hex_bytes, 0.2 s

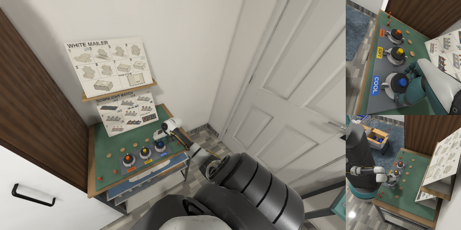R -92 696 462, 1 100 -1, -100 1 0, 34, tips 15 12 124, 15 80 125, 7 43 70, -10 40 62, -21 39 56. Base. Head -43 42. Camera 753, 0 67 74, 100 0 0

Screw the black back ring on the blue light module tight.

8028028087E9805CDBCB58008008008008008008008017E88017FF7EA7FA8017F1800800800800800
